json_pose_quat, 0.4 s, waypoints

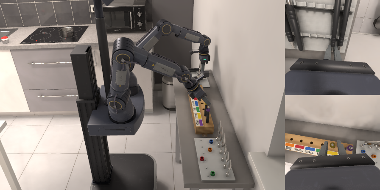R 521 -221 143, 58 16 -80, 25 -97 -1, 30. L 589 371 26, 0 0 -100, 0 100 0, 8. Base. Camera 288 -1411 916, -7 85 -52, 100 5 -5
{"right": {"position": [0.521, -0.221, 0.143], "rotation": [0.046, -0.940, -0.120, -0.315], "gripper": 0.030}, "left": {"position": [0.589, 0.371, 0.026], "rotation": [0.000, 0.001, -1.000, 0.000], "gripper": 0.008}, "base": [0.000, 0.000, 0.000]}

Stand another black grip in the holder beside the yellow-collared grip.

{"right": {"position": [0.505, -0.244, 0.163]}, "left": {"position": [0.581, 0.355, 0.057], "rotation": [-0.034, -0.008, -0.999, 0.007], "gripper": 0.000}}
